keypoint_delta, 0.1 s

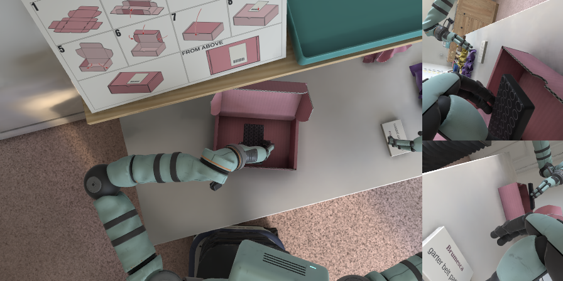R 542 1110 112, -16 92 35, -97 -7 -25, 77, tips 12 -5 104, 18 84 106, 3 84 105. L 116 1081 89, 7 90 43, -100 6 4, 49, tips 12 -5 105, 18 -68 106, 3 -66 105. Base. Camera 1184, 0 100 9, 100 0 0

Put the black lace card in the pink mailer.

R500500500495499498504500501t500500500i500500500m500500500 L541503507517499500487500501t501483499i499512498m501503500
